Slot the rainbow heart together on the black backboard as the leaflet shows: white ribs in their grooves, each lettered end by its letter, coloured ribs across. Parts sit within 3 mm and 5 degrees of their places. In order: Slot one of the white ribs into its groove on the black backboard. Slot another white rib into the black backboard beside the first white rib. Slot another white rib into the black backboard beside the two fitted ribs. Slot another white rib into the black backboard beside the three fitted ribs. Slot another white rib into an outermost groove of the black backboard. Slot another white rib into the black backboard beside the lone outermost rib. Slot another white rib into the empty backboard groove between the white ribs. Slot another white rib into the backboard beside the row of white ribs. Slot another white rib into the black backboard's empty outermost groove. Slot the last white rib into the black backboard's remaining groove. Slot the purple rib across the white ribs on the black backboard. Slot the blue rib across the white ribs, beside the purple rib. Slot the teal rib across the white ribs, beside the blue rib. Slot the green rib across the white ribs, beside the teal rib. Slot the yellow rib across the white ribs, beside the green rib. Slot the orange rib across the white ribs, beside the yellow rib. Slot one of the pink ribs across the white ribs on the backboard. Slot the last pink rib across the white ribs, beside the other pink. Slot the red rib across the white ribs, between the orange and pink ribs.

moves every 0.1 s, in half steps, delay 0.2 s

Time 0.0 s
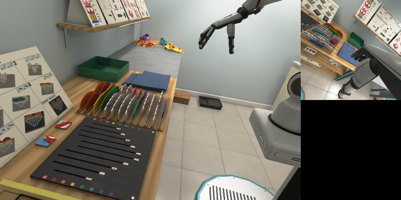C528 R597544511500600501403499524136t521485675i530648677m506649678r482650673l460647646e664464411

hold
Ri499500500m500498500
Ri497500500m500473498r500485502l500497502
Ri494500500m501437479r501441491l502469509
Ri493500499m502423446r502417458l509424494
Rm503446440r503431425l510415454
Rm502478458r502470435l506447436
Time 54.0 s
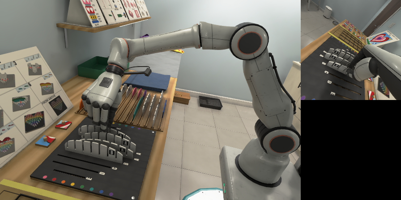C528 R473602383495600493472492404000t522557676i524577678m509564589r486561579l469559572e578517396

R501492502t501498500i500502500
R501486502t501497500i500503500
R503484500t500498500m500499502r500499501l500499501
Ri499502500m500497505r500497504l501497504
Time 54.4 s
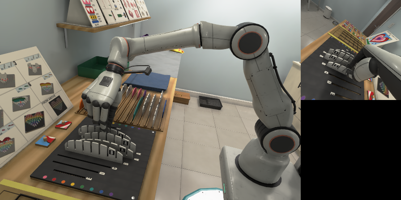C528 R473601383495600493472491404000t523554677i524579679m509564589r486561579l469559572e578517396

Rt499499500m500496508r500495506l501497508
R500498500m500499509r500498509l501498507
Rm500500506r500499506l501500503
R501494502m500499505r500499504l501500502
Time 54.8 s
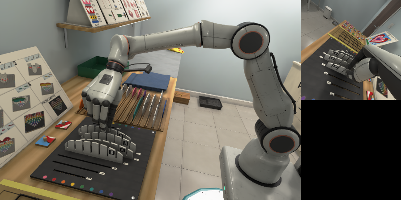C528 R473599383495600493472491404000t522552677i523582679m509560596r486557585l469556578e578516396

R502472503500502500500t499500500m500500503r500500503l501500502
R503448510500508500500m500500503r500500503l501499503
R507446535500520500500i499500500m500501503r500500503l500500503
R510462563500530500500r500500502
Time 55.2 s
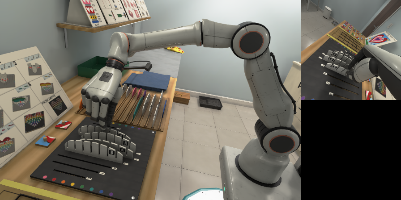C528 R473595383495600493471491405000t522551677i523582679m509560602r486557591l470556582e579516396

R510478578499534498500m500501502
R509488581500536500500
R511492583500536500500
R513494583500534500500
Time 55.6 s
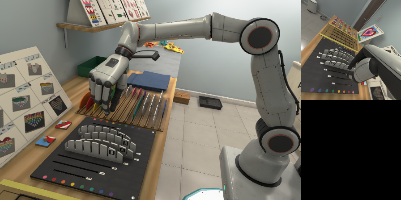C528 R474588397494600493450491414000t521551677i522582679m509561605r486557594l469556584e585513398

R512498584500534500500
R511500583501536502500
R511498583503536500500
R511498583503536500500
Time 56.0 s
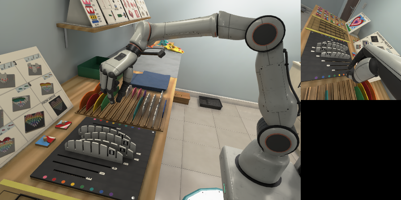C528 R476588416493600494429491430000t521551677i522582679m509562605r486557594l469556584e591510400

R509500581503534500500
R512498581501534502500
R512496581501536502500
R511498583502536499500
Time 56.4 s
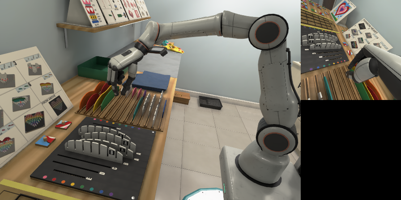C528 R478588434492600496413491452000t521551677i522582679m509562605r486557594l469556584e595509403

R509500581502534499500
R511500583503536500500
R511498583503536500500
R509500581503536500500
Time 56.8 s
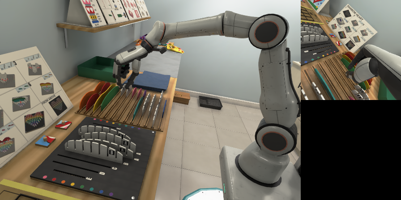C528 R480588453491600497403491477000t521551677i522582679m509562605r486557594l469556584e597509405

R511504583503536500500
R511506580503536500500
R509516577503534500500
R507526568503532500500
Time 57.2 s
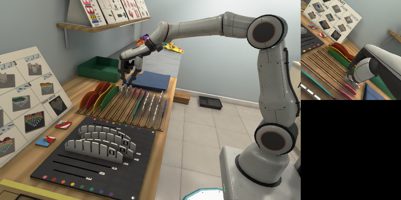C528 R482588471491600499401491505000t521551677i522582679m509562605r486557594l469556584e598510408

R507536545503524500500
R502536516503512500500
R500524500503504500500
hold
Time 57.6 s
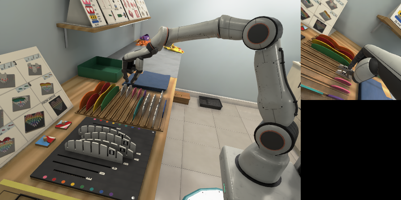C528 R483595484491600500404491525000t521551677i522582679m509562605r486557594l469556584e596511411

R502498496503500500500
R502498496
R502500499
R500504500
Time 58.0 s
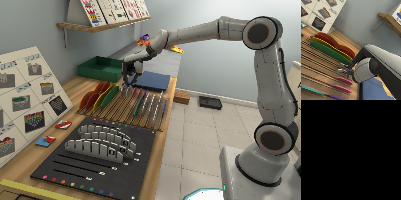C528 R483597484491600502404491526000t521551677i522582679m509562605r486557594l469556584e596511411

R499512498
R500520497
R502524499503500500500
R502526499
